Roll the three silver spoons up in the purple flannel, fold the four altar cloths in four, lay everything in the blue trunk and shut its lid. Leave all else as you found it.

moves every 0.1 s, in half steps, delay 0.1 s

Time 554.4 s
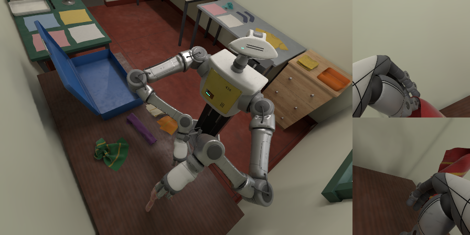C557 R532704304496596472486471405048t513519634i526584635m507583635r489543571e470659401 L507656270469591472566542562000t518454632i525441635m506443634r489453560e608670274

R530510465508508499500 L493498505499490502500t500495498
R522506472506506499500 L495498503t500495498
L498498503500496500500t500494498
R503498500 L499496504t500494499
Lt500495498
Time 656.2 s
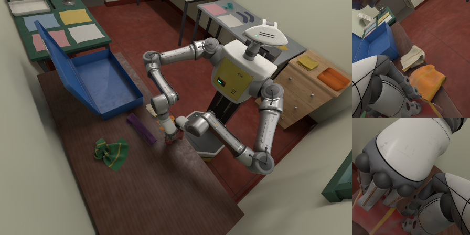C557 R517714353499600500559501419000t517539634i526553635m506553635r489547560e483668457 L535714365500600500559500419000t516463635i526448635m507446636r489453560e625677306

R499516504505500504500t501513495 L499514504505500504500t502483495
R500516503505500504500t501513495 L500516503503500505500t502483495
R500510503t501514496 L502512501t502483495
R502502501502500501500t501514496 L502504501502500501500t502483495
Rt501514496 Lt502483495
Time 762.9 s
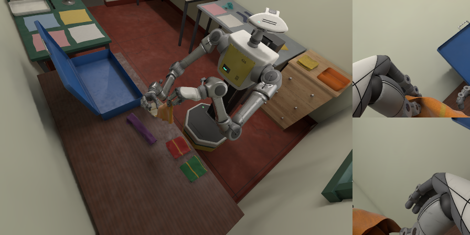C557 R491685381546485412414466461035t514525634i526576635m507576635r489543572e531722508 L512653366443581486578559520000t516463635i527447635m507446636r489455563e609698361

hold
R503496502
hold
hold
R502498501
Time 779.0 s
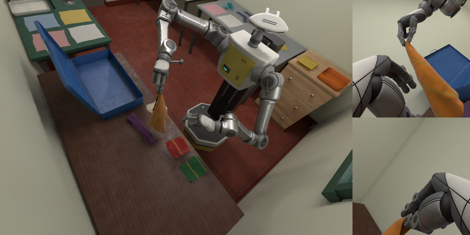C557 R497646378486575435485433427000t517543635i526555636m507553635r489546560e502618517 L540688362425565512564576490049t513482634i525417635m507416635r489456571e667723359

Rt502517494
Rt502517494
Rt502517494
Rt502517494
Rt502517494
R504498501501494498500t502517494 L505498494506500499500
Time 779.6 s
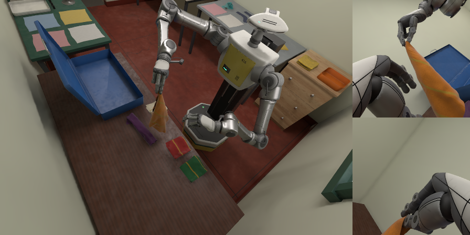C557 R497646378486575435485433427000t517543635i526555636m507553635r489546560e502618517 L540688362425565512564576490049t513482634i525417635m507416635r489456571e667723359

R506498499504488498500t502517494 L509498482515500497500
R507496498506482499500t502517494 L511498473521502496500
R508496499507480501500t502517494 L512498471522502495500
R510496500508480499500t502517494 L511500473522502495500
R511496499508482499500t502517494 L511500476522502495500
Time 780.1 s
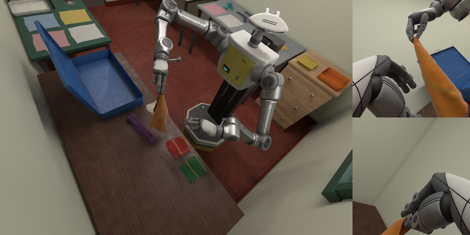C557 R499646377496578438496438422000t517543635i526555636m507553635r489546560e502617516 L543688356427565524567574502049t513482634i525417635m507416635r489456571e670719356

R510496497507482498500t502517494 L510500475522502495500
R510498497506480499500t502517494 L510500475522502495500
R510498497507480501500t502517494 L510500475522502495500
R511498499507480501500t502517494 L509500476522502495500
R514496498507482501500t502517494 L507502478519502495500
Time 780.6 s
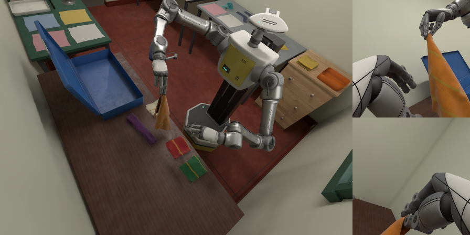C557 R502645376507582443510443418000t517543635i526555636m507553636r489546560e503615512 L545689350431562538571569516049t513482634i525417635m507416635r489456571e673715353

R512496497507482501500t502517494 L506502479519502495500
R512496497507480501500t502517494 L505502481522502495500
R511498499506480502500t502517494 L504502482522500495500
R512498497506482502500t502517494 L504502482522500495500
R514498498506482502500t502517494 L502502484522502495500
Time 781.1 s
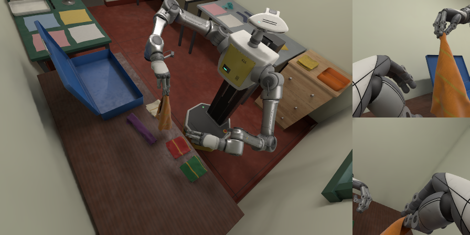C557 R505645375515585450525448418000t517543635i526555636m507553636r489546560e504613506 L546690344435556551574561528049t513482634i525417635m507416635r489456571e674713351

R514496498506480502500t502517494 L501502486522502495500
R514498498506480502500t502517494 L500504487521502493500
R512498497506482502500t502517494 L499504489519502495500
R515498497505482504500t502517494 L496502489521502496500i500501500m500501500
R517496498505480504500t502517494 L495502491522502495500
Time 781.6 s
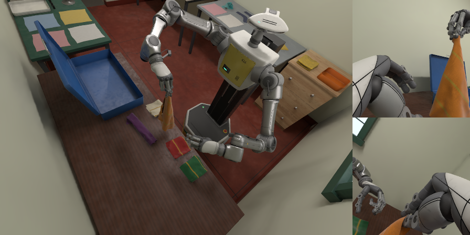C557 R509645374521588458540453421000t517543635i526555636m507553636r489546560e506612498 L546691341438548562577551537049t513482634i525417635m507417635r489456571e672713350

R517498498505480504500t502517494 L496504492522502495500t500499500
R515498497505482504500t502517494 L496506492522500495500
R517498498505482504500t502517494 L495504493522500495500
R517496498505482504500t502517494 L495504493521502493500
R517496498505480504500t502517494 L495504493519502495500t500499500
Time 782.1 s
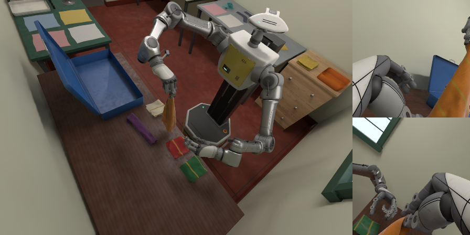C557 R513645373524591466554458427000t517543635i526555636m507553636r489546560e508612490 L544692339442537572580538545047t513481634i525417635m507417635r489456571e669713350

R520498498505480504500t502517494 L495506493521502496500t500497500i500501500m500501500
R520498498505482504500t502517494 L493506492522502495500t500499500i500501500m500500501
R520498498505482504500t502517494 L493506492522502495500t500498500m500501500
R520498498503480505500t502517494 L494506495522502495500t500494499i500503500m500503499r500500499
R521498496505480507500t502517494 L494508495522502495500t500499500i500502500m500502500r500501500
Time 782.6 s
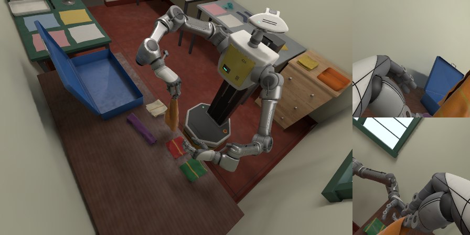C557 R518645372526593474568463437000t517543635i526555636m507553636r489546560e511613481 L543694336444524580583525550043t514478634i525419635m507419635r489456571e666713350

R522498497506480505500t502517494 L494506495521502493500t500497500i500502500m500502500
R522498497505482504500t502517494 L493506492519500495500t500502500r500500501
R522498497503482505500t502517494 L492506494519500495500t500501500
R522498497505482507500t502517494 L492508497522502495500
R522498497505480507500t502517494 L492508497522502495500
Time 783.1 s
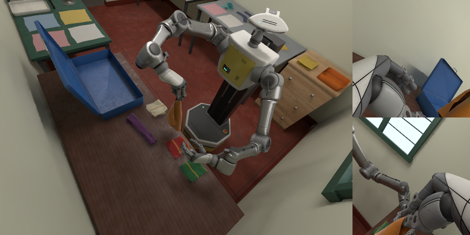C557 R524645370525595483580469448000t517543635i526555636m507553636r489546560e516613470 L541695334447511584585511552040t514477634i525421635m507420635r489457572e663714351

R522498497503480505500t502517494 L492508494522502495500m500501500
R524498499503482505500t502517494 L492508494522502495500
R517498501502488504500t502517494 L494506498515500497500
R509498502500494503500t502517494
R503498505t502517494
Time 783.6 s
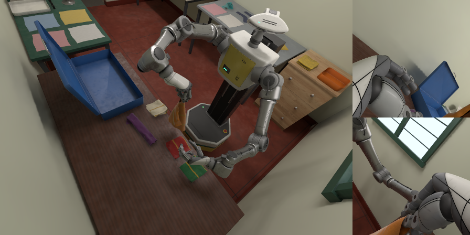C557 R528645369523596488587474458000t517543635i526555636m507553636r489546560e521614463 L539697333448500585585500552040t514477634i525421635m507421635r489456572e660714351

Rt502517494
Rt502517494
Rt502517494
Rt502517494
R502498507t502517494 L501496506
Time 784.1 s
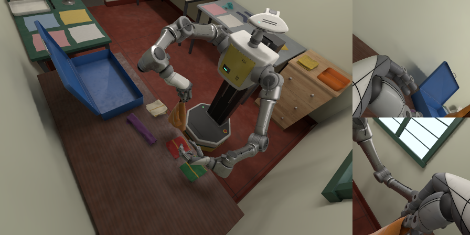C557 R528645369523597488587474458000t517543635i526555636m507553636r489546560e521614463 L539697333447500585585500553040t514477634i525421635m507421635r489456572e660714351

Rt502517494
R501498506t502517494
Rt502517494
Rt502517494
Rt502517494
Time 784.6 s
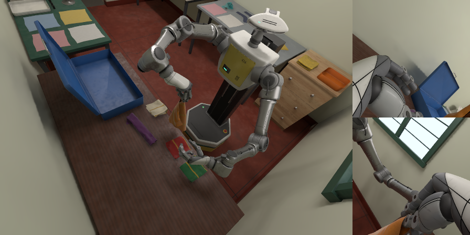C557 R528645369523597488587474458000t517543635i526555636m507553636r489546560e521614463 L539697333447500585585500553040t514477634i525421635m507421635r489456572e661714351

Rt502517494
Rt502517494
Rt502517494
Rt502517494
Rt502517494
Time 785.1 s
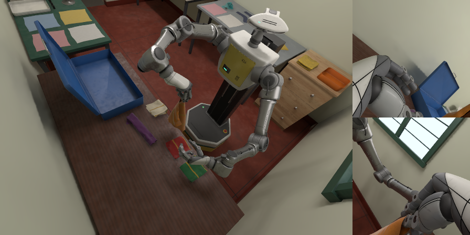C557 R528645369523597488587474458000t517543635i526555636m507553636r489546560e521614463 L539697333447500585585500553040t514477634i525421635m507421635r489456572e661714351

Rt502517494
Rt502517494
Rt502517494
Rt502517494
Rt502517494
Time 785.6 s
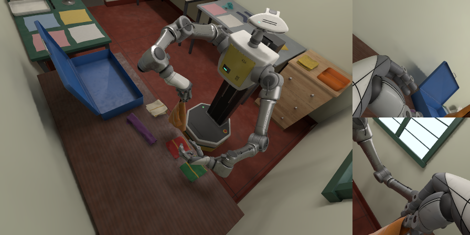C557 R528645369523597488587474458000t517543635i526555636m507553636r489546560e521614463 L539697333447500585585500553040t514477634i525421635m507421635r489456572e661714351

Rt502517494
Rt502517494
Rt502517494
Rt502517494
Rt502517494
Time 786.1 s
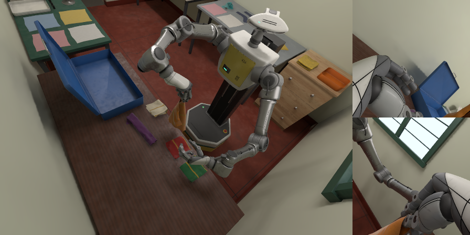C557 R528645369523597488587474458000t517543635i526555636m507553636r489546560e521614463 L539697333447500585585500553040t514477634i525421635m507421635r489456572e661714351

Rt502517494
Rt502517494
Rt502517494
Rt502517494
R504498508t502517494 L503498505 B501500500
R508498509t502517494 L507498508 B503500500
R511498511t502517494 L510498510 B505500500
R513500513t502517494 L513498510 B507499500
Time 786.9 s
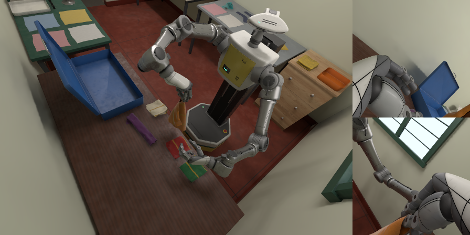C557 R528645370523597488587474458000t517543635i526555636m507553636r489546560e519613464 L539697334447500585585500553040t514477634i525421635m507421635r489456572e661715351

R514500514t502517494 L516498512 B509499500
R519498518t502517494 L519496515 B511499500
R521498519t502517494 L520498516 B513499500
R524498519t502517494 L525498517500502500500 B514499500
R525498520t502517494 L525498520 B515499500
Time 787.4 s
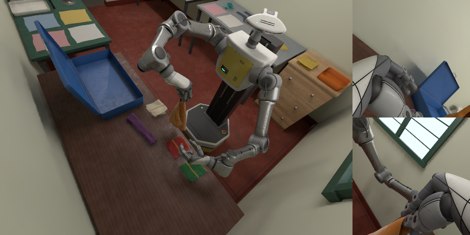C557 R528645370523597488587474458000t517543635i526555636m507553636r489546560e512610466 L539697334447500585585500553040t514477634i525421635m507421635r489456572e662716349

R528498522t502517494 L527498521 B515499500
R530498524t502517494 L528496519 B516499500
R530498524t502517494 L530496521 B516499500
R530498521t502517494 L530498521 B517499500
R530498521t502517494 L528500522 B517499500
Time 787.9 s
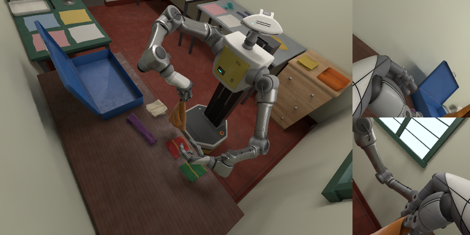C557 R528645370523597488587474458000t517543635i526555636m507553636r489546560e503606469 L540697334448500585585500552040t514477634i525421635m507421635r489456572e663718347

R527498521t502517494 L527498521 B516499500
R527498521t502517494 L527498521 B515499500
R527498521t502517494e500488513 L528496519 B515499500
R525496520t502517494 L525496517 B514499500
R522498517t502517494 L520498516 B513499500
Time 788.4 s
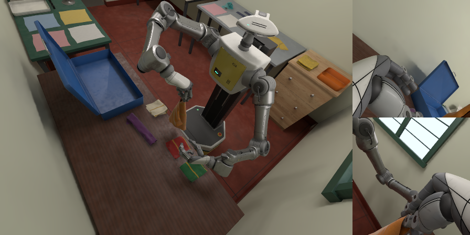C557 R528645370523597488587474458000t517543635i526555636m507553636r489546560e495603469 L540697334448500585585500552040t514477634i525421635m507421635r489456572e664719345

R519498515t502517494 L519498515 B511499500
R514498514t502517494 L516498512 B509499500
R513498513t502517494 L514498511 B507499500
R511498511t502517494 L510496510 B506500500
R508498509t502517494 L507498508
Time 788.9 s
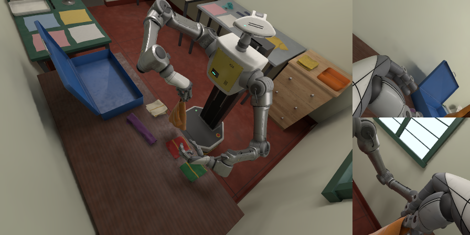C557 R528645370523597488587474458000t517543635i526555636m507553636r489546560e491601470 L539697334448500585585500552040t514477634i525421635m507421635r489456572e664719344

Rt502517494 B502500500
Rt502517494
Rt502517494
Rt502517494
Rt502517494
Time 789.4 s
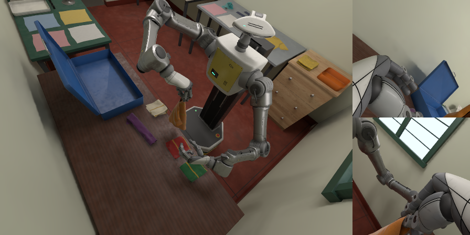C557 R528645370523597488587474458000t517543635i526555636m507553636r489546560e491601470 L539697334448500585585500552040t514477634i525421635m507421635r489456572e664719344

Rt502517494
Rt502517494
Rt502517494
Rt502517494
Rt502517494
Rt502517494
R500492503t502517494 L500496503499498504500t500499500
R500480503t502517494 L500492503497496513500t500494499i500503499m500503499r500500498
R502470504t502517494 L501488506495496522500t500499500i501500500m499500500r500500499
R502468504t502517494 L501488506494494523500t500496500i500502500m500502500r500500499
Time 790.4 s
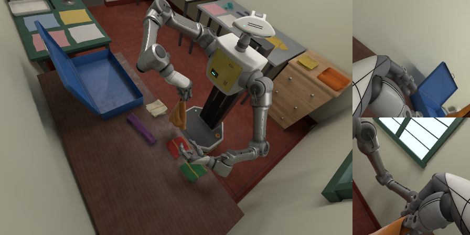C557 R528643370523597488587474458000t517543635i526555636m507553636r489546560e491600469 L539696334447498585584506553035t514475634i525422635m507423635r489456571e662723348

R500468503t502517494 L499486507496494525500t500502501i500499501m500500501r500500501
R500468503t502517494 L499486507496494525500t500499500i499500500
R502468501t502517494 L499486507496494525500t500501500i500501500
R502470501t502517494 L498488506495494522500
R500470503t502517494 L498486509497494523500t500499500i501500500m500501500
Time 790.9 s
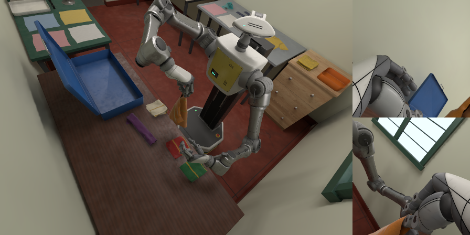C557 R528635370523596488587474458000t517543635i526555636m507553636r489546560e493597469 L539693335443490582578526557035t514474634i525423635m507423636r489456571e656731357

R500472503t502517494 L498486509496494525500t500501500i500501500
R502472504t502517494 L497486510496494525500t500499500
R500474503t502517494 L497484510494494523500
R500474503t502517494 L496484512494496523500m500501500
R502474504t502517494 L496484512496496525500t500495499i500502500m500503499r500500499
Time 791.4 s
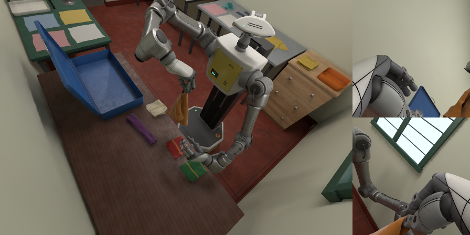C557 R528628370523597488587474458000t517543635i526555636m507553636r489546560e495595468 L538689336442481579567544560034t515474634i526424635m507424636r489456571e647737366

R502474504t502517494 L494484511496494525500t500499500i500501500m500501500r500501500
R500476503t502517494 L496484512496494525500t500499500m500501500r500500499
R500478503t502517494 L497484510497494523500t500495499i500502499m500503499r500500498
R500478503t502517494 L496484512495494522500t500501500i500501500m500501500r500499500
R500478503t502517494 L494484511494494523500t500501500i500499500r500500501e460504519
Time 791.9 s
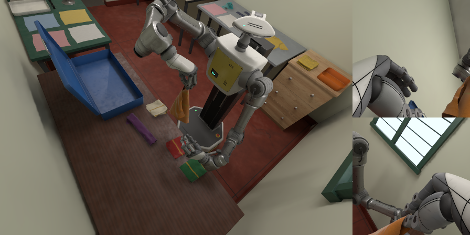C557 R528622370523597488587474458000t517543635i526555636m507553636r489546560e497593468 L537685338443471577552559561026t515470633i526426635m507427635r489457570e635741375

R502480504t502517494 L496484512496494525500t500498500i500501500m500501500r500500501e468500508
R502480504t502517494 L496482512496496525500t500502500i500499500m500499500r500500501e471498505
R502482504t502517494 L494482513494496523500t500498500i500501500m500502500r500500499
R500482503t502517494 L494482513494494523500t500502501m500499501r500500501
R500482503t502517494 L493482515497494523500
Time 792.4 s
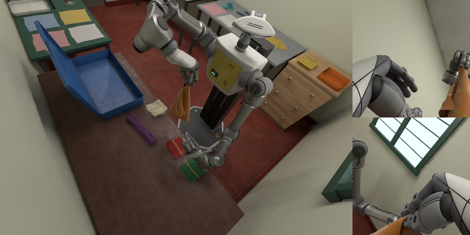C557 R528618370523597488587474458000t517543635i526555636m507553636r489546560e498591467 L535681341446463576535572560027t515471634i526426635m507428635r489456571e626741379

R502482504t502517494 L494482518496494525500m500499500r500500501
R502484504t502517494 L494482518496494525500
R502484504t502517494 L494480518494494523500i500501501m500501500
R502484504t502517494 L494480518494494523500
R502484504t502517494 L494480521496496525500t500499500i500499500
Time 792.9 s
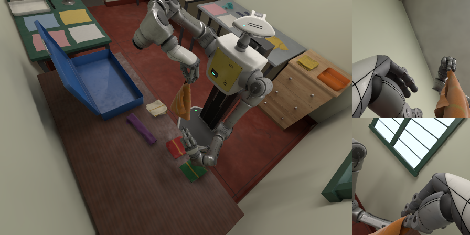C557 R528613370523597488587474458000t517543635i526555636m507553636r489546560e500590466 L534676345451455574515580559029t515472634i526427636m507427636r489456572e615740385

R500486503t502517494 L493480522496496525500i500501500e460490509
R500486503t502517494 L491478524494494523500e472490496
R502486504t502517494 L493478522494494523500i500501500e475488493
R503486502t502517494 L493478522496494525500e470486496
R502488504t502517494 L491478524497496523500e472486493
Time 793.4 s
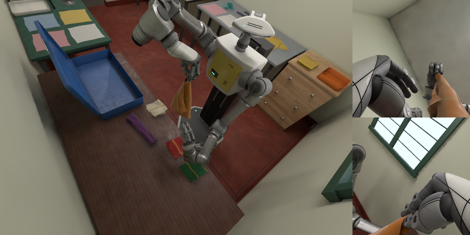C557 R528610370523597488587474458000t517543635i526555636m507553636r489546560e501589466 L532671350458448574494583555027t515471634i526428636m507428636r489456572e607738386

R500488503t502517494 L491478524495496522500e476486489
R500488503t502517494 L491478524494494523500e476486481
R503492502t502517494 L494482521495494519500e480488484
Rt502517494 L497488513497498510500e487492490
Rt502517494 Le495494493
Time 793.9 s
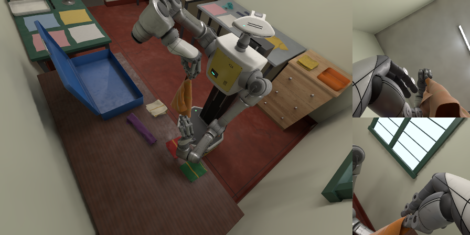C557 R528608370523596488587474458000t517543635i526555636m507553636r489546560e501588465 L530666355464443574476582552027t515471634i526428636m507428636r489456572e602735383

Rt502517494
Rt502517494 L502498501500500500500
Rt502517494 L502498504
Rt502517494 L503496510
Rt502517494 L502496514
